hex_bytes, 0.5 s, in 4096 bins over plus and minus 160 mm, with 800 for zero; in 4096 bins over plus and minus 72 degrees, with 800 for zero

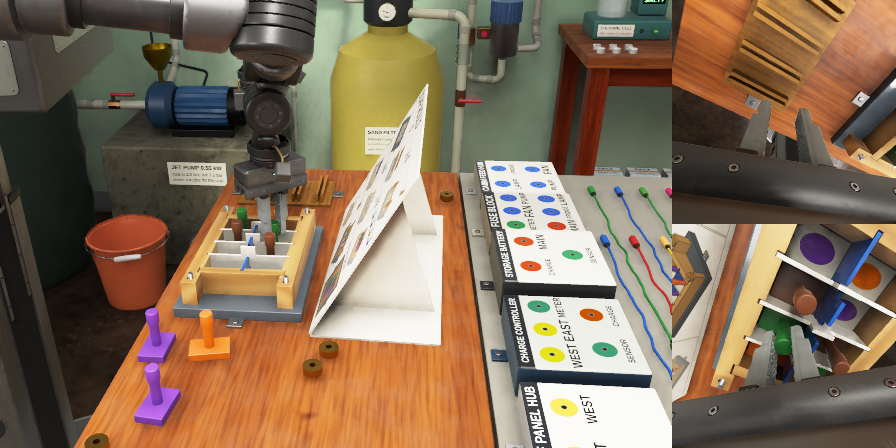R -113 548 1065, 0 100 -1, -84 -1 -54, 16. L -158 502 1339, 0 100 0, 19 0 -98, 27. Base. Camera 624, -1 45 89, 100 2 0

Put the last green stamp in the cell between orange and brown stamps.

7F88037FE800800800C0C800800800800800800C0C800800800
